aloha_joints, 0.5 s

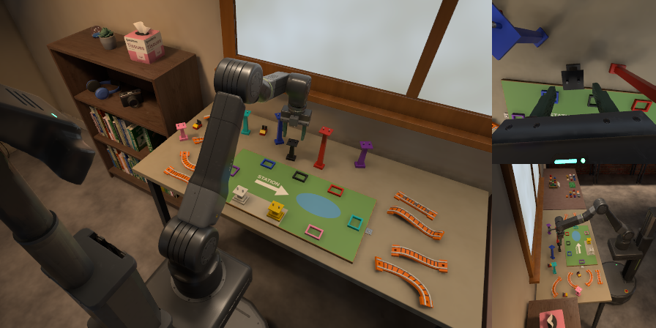R joints -5 51 58 0 71 -6, 695 -12 934, 0 1 -100, 19 -98 -1, 62. Torso joints 437. Base. Camera -216 -359 1706, 61 39 -70, 52 -86 -2
[-0.081, 0.897, 1.007, 0.006, 1.233, -0.113, 0.56, 0.437, 0.000, 0.000, 0.000]

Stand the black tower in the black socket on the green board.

[-0.085, 0.916, 0.992, 0.002, 1.230, -0.112, 0.56, 0.437, 0.000, 0.000, 0.000]
